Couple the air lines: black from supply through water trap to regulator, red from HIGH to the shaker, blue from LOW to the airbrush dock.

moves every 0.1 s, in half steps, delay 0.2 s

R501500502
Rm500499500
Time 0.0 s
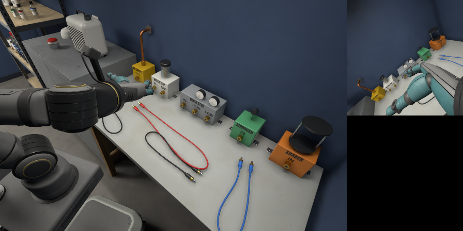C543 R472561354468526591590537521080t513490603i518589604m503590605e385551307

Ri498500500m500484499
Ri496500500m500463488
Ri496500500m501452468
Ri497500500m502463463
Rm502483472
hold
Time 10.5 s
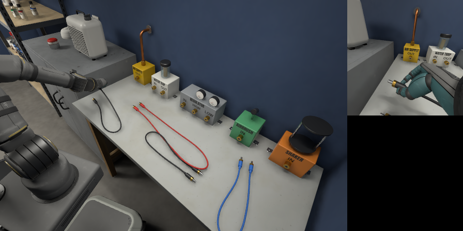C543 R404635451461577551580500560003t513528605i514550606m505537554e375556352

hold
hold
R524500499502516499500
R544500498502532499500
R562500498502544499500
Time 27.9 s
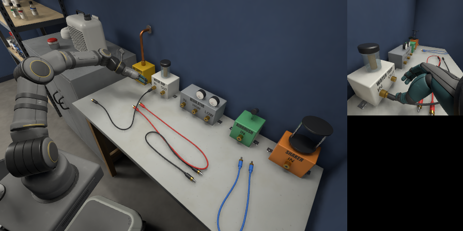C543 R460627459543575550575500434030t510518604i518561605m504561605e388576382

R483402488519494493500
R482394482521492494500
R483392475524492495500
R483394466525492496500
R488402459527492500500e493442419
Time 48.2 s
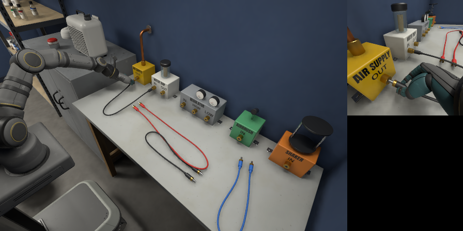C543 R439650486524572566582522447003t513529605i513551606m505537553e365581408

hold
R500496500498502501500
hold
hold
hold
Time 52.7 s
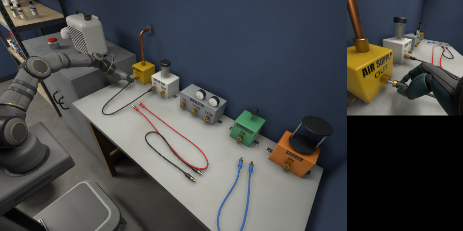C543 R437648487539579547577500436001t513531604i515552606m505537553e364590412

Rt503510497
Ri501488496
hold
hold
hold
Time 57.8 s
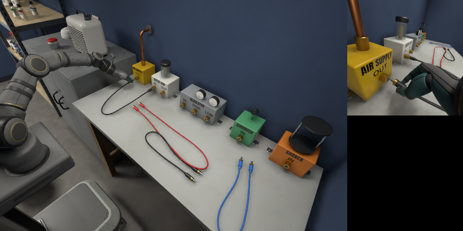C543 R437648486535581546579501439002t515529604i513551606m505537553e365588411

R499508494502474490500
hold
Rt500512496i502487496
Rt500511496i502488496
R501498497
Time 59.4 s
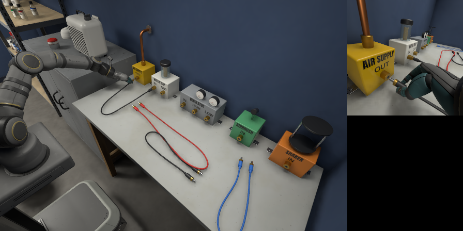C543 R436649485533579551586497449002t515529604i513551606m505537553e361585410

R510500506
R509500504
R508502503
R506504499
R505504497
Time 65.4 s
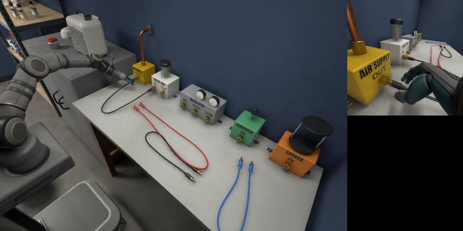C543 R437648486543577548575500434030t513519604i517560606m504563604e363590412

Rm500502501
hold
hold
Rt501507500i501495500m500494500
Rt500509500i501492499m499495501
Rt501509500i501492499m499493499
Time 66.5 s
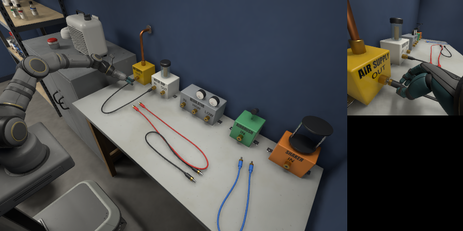C543 R437648486542577548575500434012t513529605i518551605m503555604e363590412

Rt501515495m501493498
Rt501515495m501492497
Rm500492496
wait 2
R504498503
R505494506
R510494511
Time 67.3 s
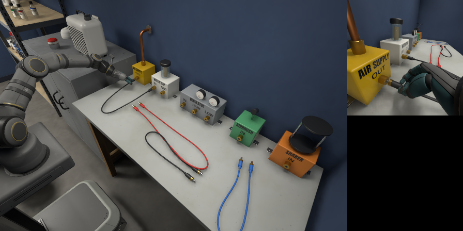C543 R437648486542577548575500434004t511532604i518549603m503549603e363590412

R511494513
R513496513
R514498515
R517500516t507514496
R518500518t508513496i500495498
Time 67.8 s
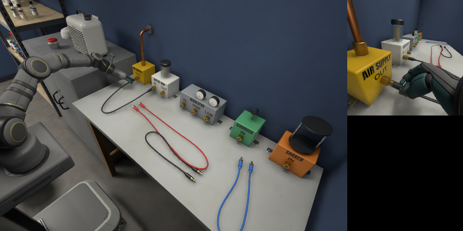C543 R437647487542577548575500434003t507532604i518548603m503549603e364591412

R519500520t507514496i500494498m501496498
R521502521
R521502519502498499500
hold
hold
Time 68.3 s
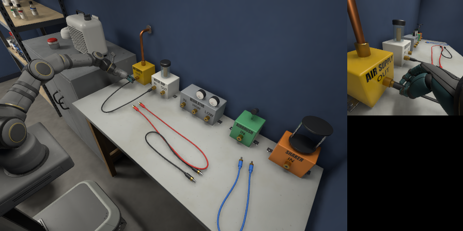C543 R438647488542577547574500433004t506532604i518548603m503549602e367594413

Rm501497499
R514504515
hold
Ri500495498
hold
R513504512
R510502506
R504502500
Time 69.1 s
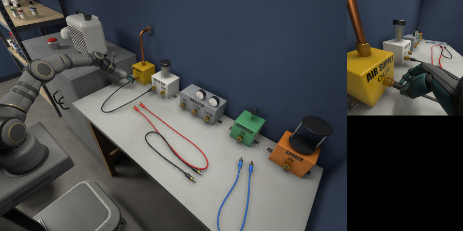C543 R438647489542578547574500433004t505533604i519548603m503550601e367594413

R500502496
R499502494
R499502494
Rt506512496
Rt505512496
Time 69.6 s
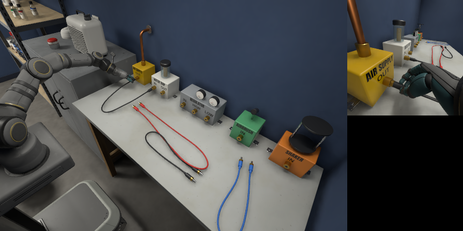C543 R438647488542577548575501434003t507533604i519548603m503551602e365592413

Rt504512496m500496499
hold
Rt501497500i500505500m500505499
Rt501493500i499505500
Rt502494500i498505500m501505499
Rt502494499i498505499m501505499
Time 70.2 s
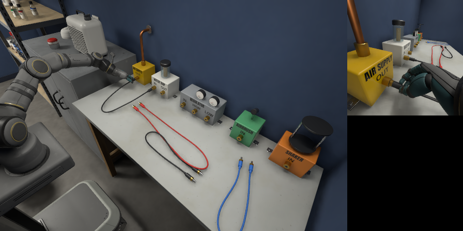C543 R438647488542577548575500434004t509533604i519549603m504551603e365591413

Rt500491500i500504499m500507501
Rt498490500i501508501m499506503
Ri501505502m499502502
Rt499496500i500502501m500500502
Ri500501501
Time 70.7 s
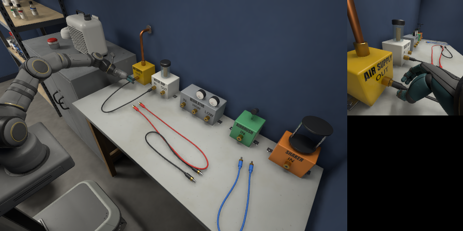C543 R438647488542577548575500434024t510522604i518557603m504561603e365591413

Rm500500501
Rm500500501
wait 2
R498474496
R494448492
R483418479
R475408468
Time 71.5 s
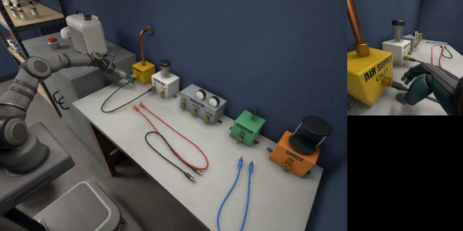C543 R437645488542577548575500434030t509518604i518561605m504561605e365591412

R477428471
hold
R496486493
hold
hold
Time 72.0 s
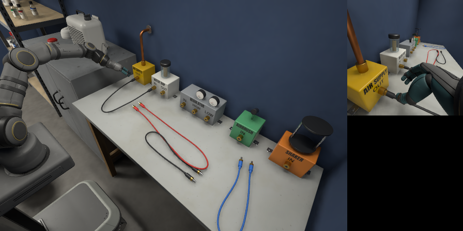C543 R434632483542577548575501434030t509518604i518561605m504561605e360580408

hold
Rt500499501i499502501
Rt501493502i499508502m500492495
Rt502483502i497518502m501479481
Rt504476500i496523499m501478468
Rt503478498i497520497m500484467
Rm500494478
Rt501493498i498505498m501500489
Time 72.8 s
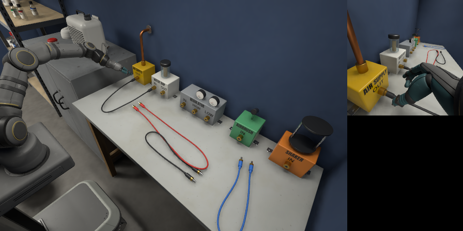C543 R434632483542577548575500434043t510504606i517577607m505543588e360580407

Rm501500494
hold
hold
R501496497
R500484496499498498500
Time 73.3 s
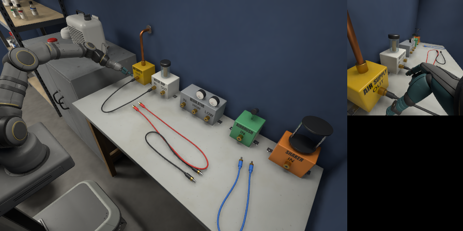C543 R434632483542577548575500434059t513490603i513586605m505537564e360580407

R500456491499498494500
R498422483499496489500e474470479
R496384470499498485500e464454464
R495352451500498482500e457438450
R497328428500500482500e459424431
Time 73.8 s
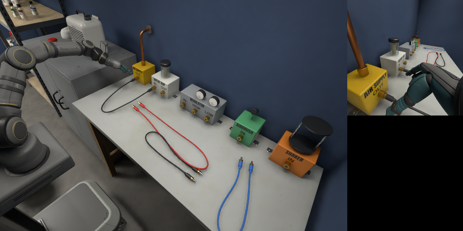C543 R433626482544576548576498435059t513489603i513586605m506537563e359577406

R505320399502502486500e462416411
R516328371501506493500e474412394
R530358342499508503500e491414379
R548400319496510513500e512418369
R570444309493512521500e535432368
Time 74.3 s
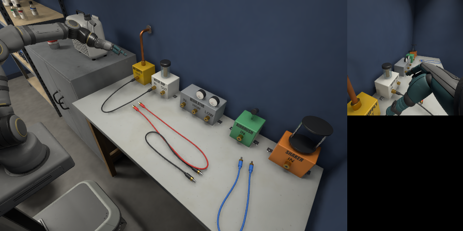C543 R433593467551570549575490435059t513489603i513587605m506537563e351562391

R592480308489512523500e550448381
R605516313485512523500
R610554322479510526500
R601592335475508530500
R586624350471506537500e585496442
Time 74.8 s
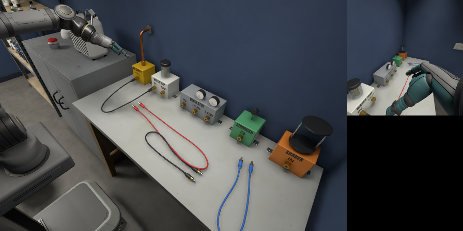C543 R447580430546578542572496430060t513489603i513587605m506537563e357548366

R565646367468504538500e590504452
R545656385466500539500e588510465
R528654403467498537500e578514481
R512638418470496533500e566514489
R503614434474496529500e552514496
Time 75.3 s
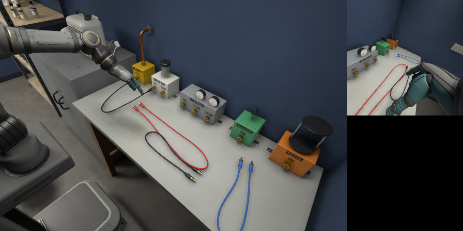C543 R463604400527593524570499428060t513489603i513587605m506537563e373547354

R498586452479496521500e539512498
R497556468487496515500e525510501
R498530483493498508500
hold
hold
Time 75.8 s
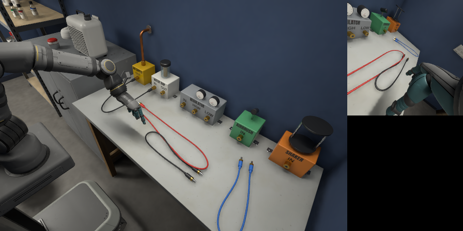C543 R464627386508599508572500430060t513489603i513587604m506537563e384550353

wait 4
R501500502
hold
hold
hold
B501495500
B503486500
B506474499
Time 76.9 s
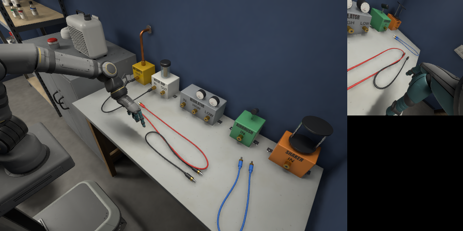C543 R464629386506600507572500431060t513489603i513587604m506537563e384550353

B509463499
B511453499
B513445499
B514439499
B515435499
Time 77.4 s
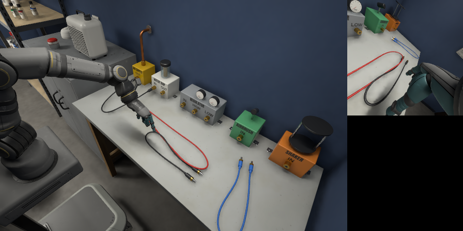C543 R477628379506600507572500431060t513489603i513587604m506537563e398550346

B516433499
B516434499
B515437499
B513442499
B511449499
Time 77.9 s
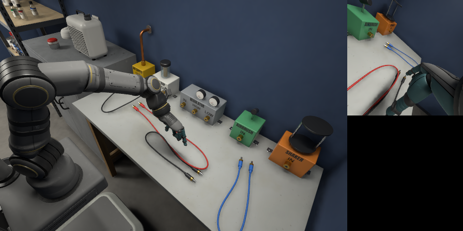C543 R508629362506600507572500430060t513489603i513587604m506537563e428550330

B509459500
B507469500
B505481500
hold
hold
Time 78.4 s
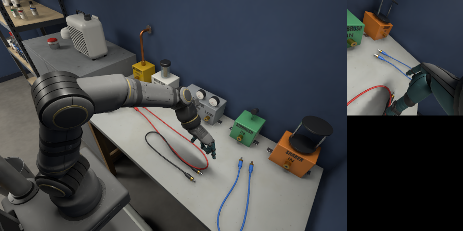C543 R530629350506600507572500430060t513489603i513587604m506537563e450550318

hold
hold
hold
hold
hold
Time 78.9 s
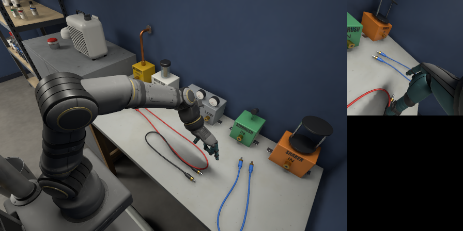C543 R531629349506600507572500430060t513489603i513587604m506537563e452550317

R500520500t500508502i499497501
R502540499t500511499i499492499
R502558499t500514493i500488493
R502564499t500512488i500489489
R501566497t500510488i500490487
R501566497t501511492i501491492
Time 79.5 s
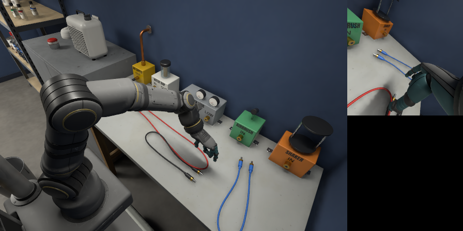C543 R531633349506600506571500430044t513500603i512578604m506537563e454551317

R501564497t501511496i501490496
R502562499t501509498i501490499
R500544500t501510499i501489500
Rt500505499i501495498m500500499
R500508500t499496500i500499500
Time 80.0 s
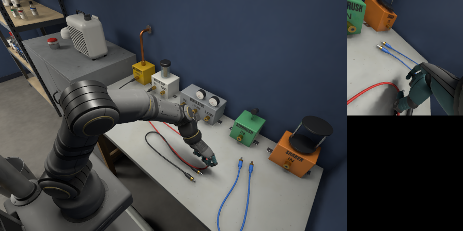C543 R532647349506600507572500430020t514516591i514562591m506537563e461555318

Rt500499500i500498500
Ri500498501
Rt500503500
Rt500504500
R503500501500496500500t500504499i500496499
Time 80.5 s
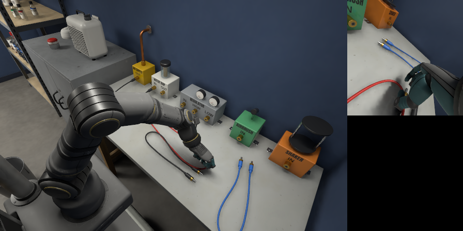C543 R532650348506600507572500430014t514519590i514556591m506537562e463556318

R508506503500482500500t502514495i503486493m500500498
R514512502500468500500t501501500i500501500m499500500
R519516502498456501500t500499501
R520518504498452501500i498508504
R522520504500450500500m500500501
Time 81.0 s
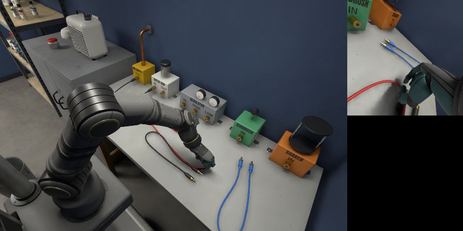C543 R532651349506600507577500436000t515529588i516547588m505537561e463556318

R520520504500452500500
R517524503500462500500
R510528502500474500500
R505530502
R503528501
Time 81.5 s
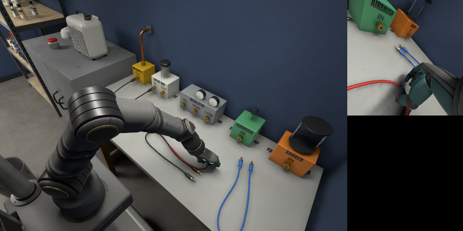C543 R536655349503600508593500464009t514524590i515555592m505537562e464556315

R501520502
hold
hold
hold
hold
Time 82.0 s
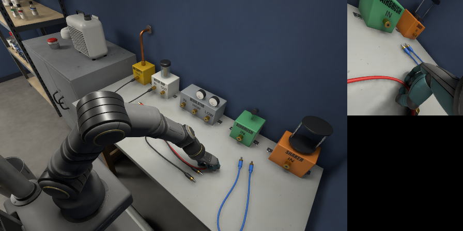C543 R537659350503600508595500469009t514524590i515555592m505537562e467558315

Rt500505500i500495500
hold
hold
Ri500495500
hold
Ri500496500
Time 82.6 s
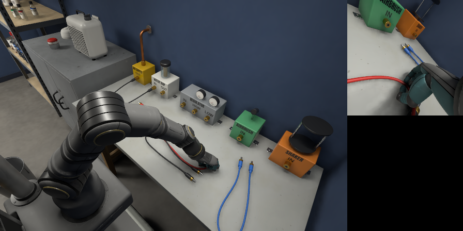C543 R537659350503600508595500469002t514529590i515550591m505537562e467558315

Rt500502500i500496500
Rt500503500i500496500
Rt500504500i500496500
Ri501495500
Rt501500500i500499500
Rt501503498i501496498m500500499
Rt501505497i501495497m500500497
R500502500t501505498
R500496500m500500497
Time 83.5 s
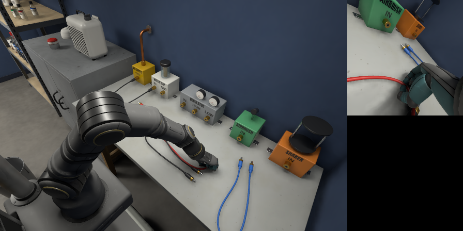C543 R537659350503600508595500469000t514530591i516546592m505537562e467558315

R500488500m500500497
R502476499502506499500
R504468496502514499500m500500497
R510464493504526498500
R515462490504538498500m500500498
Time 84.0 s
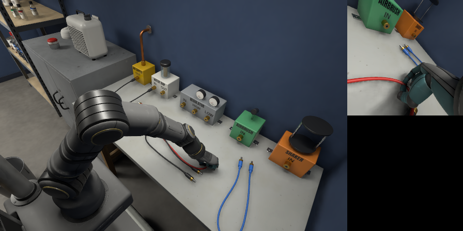C543 R537657349503600508595500468000t514530591i516546592m505537557e466558315

R521464487504546498500m500501498
R522464487504550498500
R533464477504548498500
R548462462504542498500e518512491
R564464450504530498500e522516482
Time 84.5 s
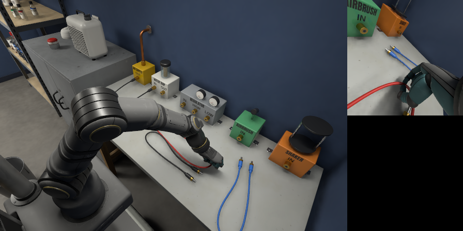C543 R541650347507599510582500443000t514530590i516545592m505538554e465557316

R577468439
R581474435501508497500
R584480431
R586488430
R586496430
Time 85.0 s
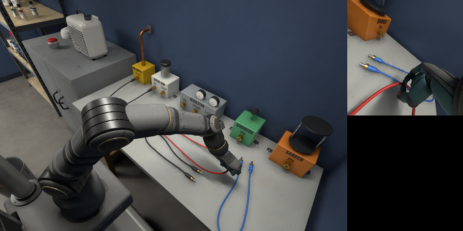C543 R554643337509599510571500430000t514530590i516545592m505538554e469560313

R586502430
R586506430
R582514432
R576524437498500501500
R566538444
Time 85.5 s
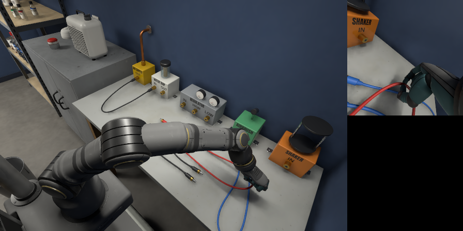C543 R572643323510599510571500430000t514530590i516545592m505538554e477568308

R555548454496500502500
R546554461495500503500
R541558466495500503500
R531548473
R519530484498500501500
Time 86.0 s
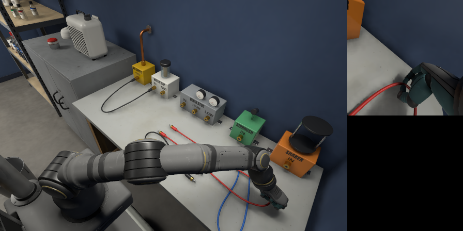C543 R584651312508599508571500430000t514530590i516545592m505538554e486581306

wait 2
R500500500
hold
Ri500496498
Rt501501503i499502505
Rt500488512i497517513m500499502
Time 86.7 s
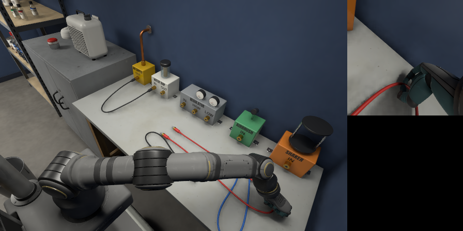C543 R587657310507600507571500430000t514530590i516545592m505538554e490588306

Rt499472514i495534513m500499503
Rt497463509i498539507m500499507
Rt499473503m500499506
Rt498484499m500500505
Rt500489497i501505499
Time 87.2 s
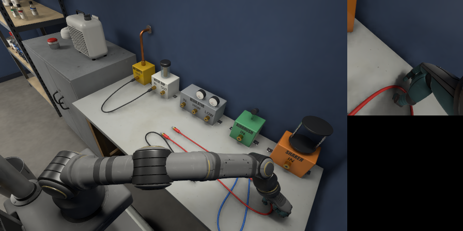C543 R587656310508599507571500430034t514508605i512573606m505537557e490587306

Rt500490497
Rt500492497
Rt500495498
R501486502t500511502i500495501
R499458503t500519503i500489502
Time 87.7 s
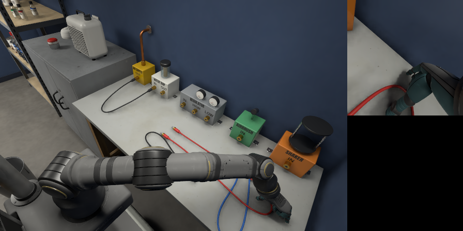C543 R587656310507600507571500430063t513487602i513589604m505537562e490588306

R490428507499506498500t500519502i500489501
R476402514499514494500t500514500i500488500
R459394525502524490500t500512500i500489500
R445394537502532486500t500513500i500488500
R434414542503538483500t500508500i500488500
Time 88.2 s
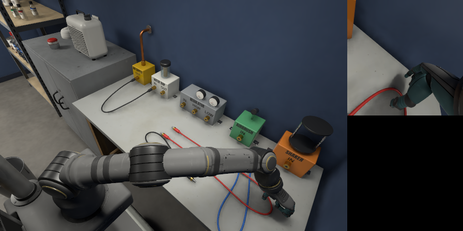C543 R586648310508599507569499428038t513505604i513576605m505537562e488583307

R428442545500542482500i500489500
R428470545502544481500t500502500i500495500
R429488547501544479500t500502500i500496500
R429498547501546479500t500503500
R429500547501546479500t500504500
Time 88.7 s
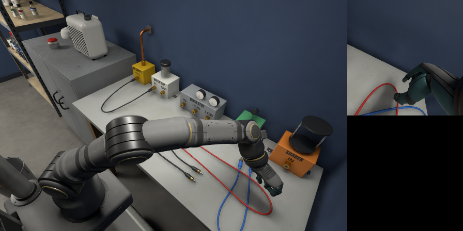C543 R574632318521598504548493413019t513516604i513560606m505537562e478568311

R429500547502546481500t501517496i502482495m500500499
R429500547502546481500t500501500i500499500m500500501
R429500547502546481500t500499500m500500501
R429502547502546481500i499509502m500500501
R429502547501544479500t500497501
